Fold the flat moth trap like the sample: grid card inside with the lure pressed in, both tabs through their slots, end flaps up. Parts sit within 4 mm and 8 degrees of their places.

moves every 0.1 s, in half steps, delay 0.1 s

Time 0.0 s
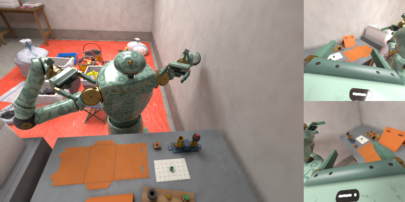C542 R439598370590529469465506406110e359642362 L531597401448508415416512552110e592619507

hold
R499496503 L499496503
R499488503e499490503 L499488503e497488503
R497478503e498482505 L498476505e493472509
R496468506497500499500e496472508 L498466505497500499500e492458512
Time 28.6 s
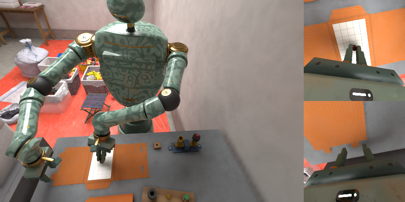C542 R403670312500600500511500401048e382604380 L452670328489594466405500530012e525593356

hold
hold
hold
L500498500
L502492499
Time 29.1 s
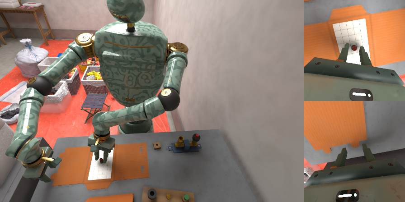C542 R403670312500600500511500401048e382604380 L453670328490594467404500529032e525593356

L506482500
L520474503501496502500
L541472506499490503540e539472490
L569476507500484504540
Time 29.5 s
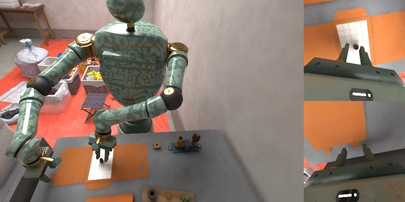C542 R403670312500600500511500401048e382604380 L457665329490593466403499526052e530589355

L590486507500478506531
L605494506500476506500
L610500508500474504500
L610502510500474504500
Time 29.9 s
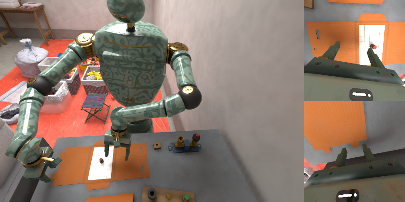C542 R403670312500600500511500401048e382604380 L477663330491593464401495510083e550586354

L606504510500476506500
L593512508500478506500
L573518507500480504500
L546520504499486503500
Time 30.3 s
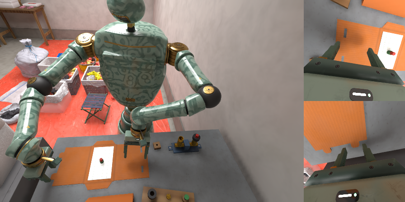C542 R403670312500600500511500401048e382604380 L497665331493592462401490494083e567588359

L524516502500492500500
L510510503500496500500
hold
hold
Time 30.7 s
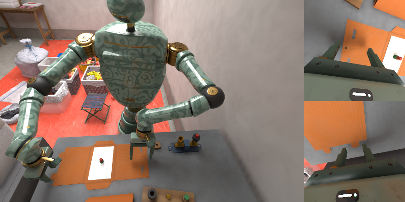C542 R403670312500600500511500401048e382604380 L500668332494592462401489490083e570589360

hold
L500500500
R500500500500500500494
R500506500 L498506501
R499514498 L496512501
R501520497 L497518503e490506497
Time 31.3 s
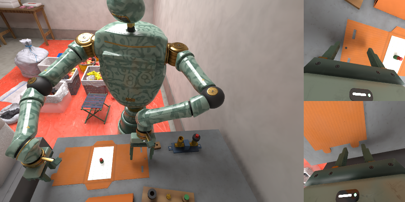C542 R403671311500600500511500401042e383604380 L500669332494592462401489490083e569590360

R501524497 L497522503
R499520498 L498518501
R500512500 L498510501
R500506500
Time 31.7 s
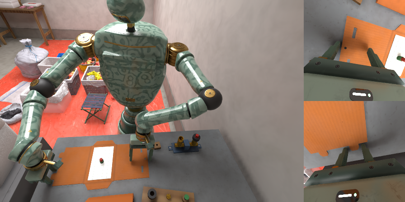C542 R402676311500600500510500401042e385606380 L499673332494592462401489490083e568592359

hold
L500500500
hold
R501504502498500501481
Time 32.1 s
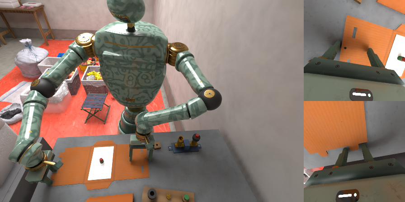C542 R402676311500600501510501401042e385606379 L499673332494592462401489490083e568592359

hold
R501504497 L500500500
hold
R501504497497500499495
hold
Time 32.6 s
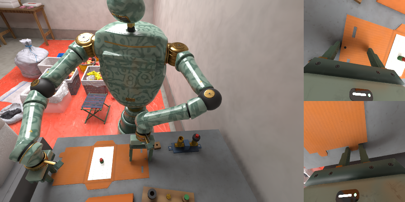C542 R402676311500600500510500401027e385606380 L499673332494592462401489490083e568592359

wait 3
R502504499500500500500
L499502498
hold
hold
R500498500496500500500
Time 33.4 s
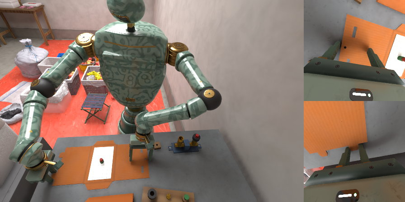C542 R402676311500600500510500401027e385606379 L499673332494592462401490490083e567592359

R500492500493500498500
R500486500491500499500
R500482500491500499500e482504515 L499500498
L495500498
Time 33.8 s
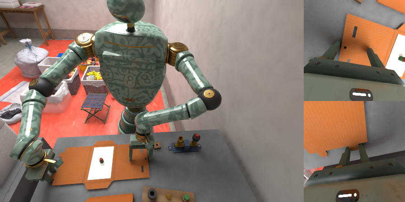C542 R403674311500600495510496401027e381607382 L499673332495592462401490489083e567592359

R503494501 L492500496
R504498500501500497500 L489500498
R504496500503500497500 L489496498
R504496500506500493500 L489492498
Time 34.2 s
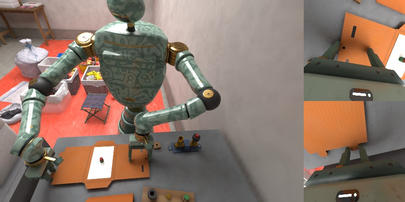C542 R402673311501600495510495401027e381607382 L498673331495592462401490489084e566592359

R507492502511498490500 L491484499
R511480502511498483500 L491478499
R516468503507500478500 L491474499
R523456504505500473500 L489470500499502503500
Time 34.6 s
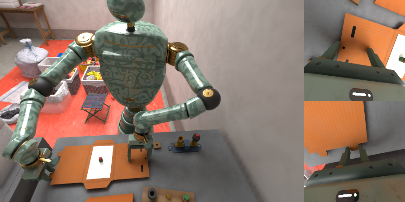C542 R402670311508600500510499401027e382604381 L498670331495593462401491489085e566590359

R530446506505498466500 L485466499
R534440506504498464500 L485464499
R541440506505500462500 L485464499
R551442507504500460500 L485464499
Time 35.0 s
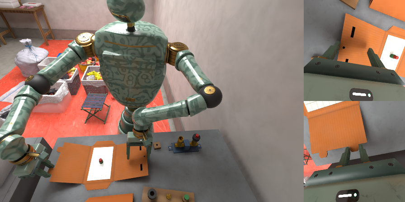C542 R407659311529596502510499401027e380601381 L496664331495592462401490489085e566586358

R558446508504498460500 L484466497
R566454510504498460500 L484468497
R570462510506500459500 L483470500
R574472511506500459500 L483472500
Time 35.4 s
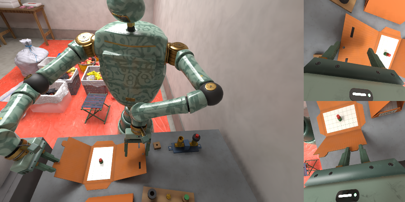C542 R419648312554584505510499401027e380602381 L494657331495592462401490489084e565583357

R574480511505498462500 L483472500
R572490510504498464500 L482472498
R561498509504500471500e522538502 L480472497
R543502506504500482500 L471466496
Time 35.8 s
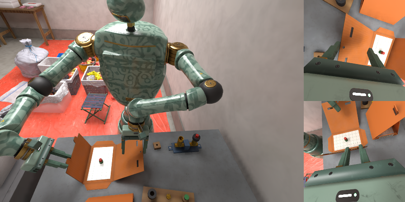C542 R433643314574567507510499401027e383608382 L491652331495592462401490490084e562580357

R523506504503500490500 L460458496
R510506503 L447454494
L438454495
L434458495e442474492
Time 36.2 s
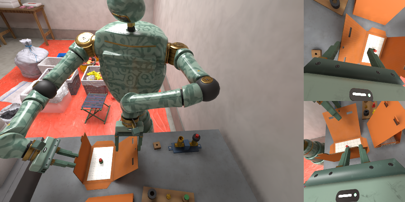C542 R437643314579561508510499401027e384610382 L482643330495592462401490490084e554575355

L438468495501500502460e440476494
L458484496501500502460e463490497
L482498498498502501470e487502499
L500506500
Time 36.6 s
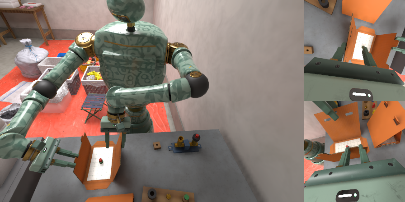C542 R437643314579561508510499401027e384610382 L472638329494592462401490490036e546572354

L504506500
L504504500
hold
L500500500
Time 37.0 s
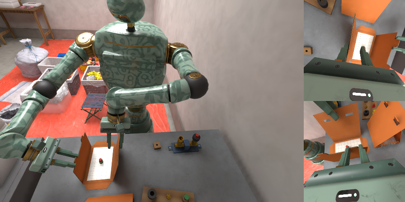C542 R437643314579561508510499401027e384610382 L473639329494592462401490491036e546573354

hold
L498500501500500500463
L497500497
L494500496
L494498496
